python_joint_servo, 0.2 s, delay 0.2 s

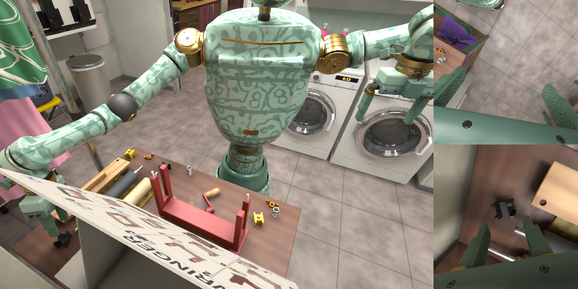R joints 59 39 -16 49 77 -108 -85, 593 -512 71, 22 5 -97, -94 -25 -22, 46. L joints 163 68 -135 127 155 -113 88, 339 316 311, 0 0 -100, 0 100 0, 110. Torso joints 337. Base. Camera 868 -64 619, -77 -8 -64, -11 99 1
right.servo_j([1.022, 0.681, -0.271, 0.858, 1.349, -1.884, -1.485])
right.gripper.move(0.046)
left.servo_j([2.841, 1.187, -2.348, 2.225, 2.702, -1.972, 1.538])
left.gripper.move(0.110)
torso.move(0.337)
base.move(0.000, 0.000, 0.000)

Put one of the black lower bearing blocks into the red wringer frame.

right.servo_j([1.046, 0.624, -0.306, 0.678, 1.245, -1.690, -1.626])
left.servo_j([2.843, 1.187, -2.348, 2.226, 2.702, -1.973, 1.539])
